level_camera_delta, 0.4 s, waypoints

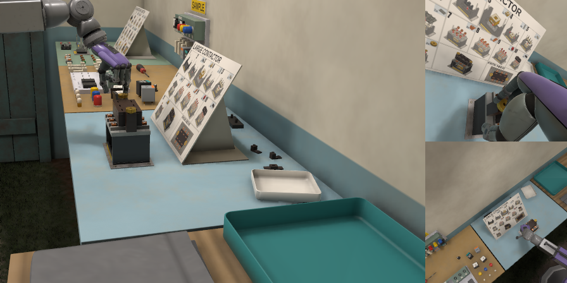R -254 321 1294, -7 100 1, 98 7 -19, 22, tips 15 19 122, 15 74 123, 6 36 87, -8 31 78, -18 33 70. Base. Camera 479, 2 34 94, 100 -5 0

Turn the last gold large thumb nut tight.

R505500494500500500503t500500500i499507500m500500500r500500499l500500501 B500500500
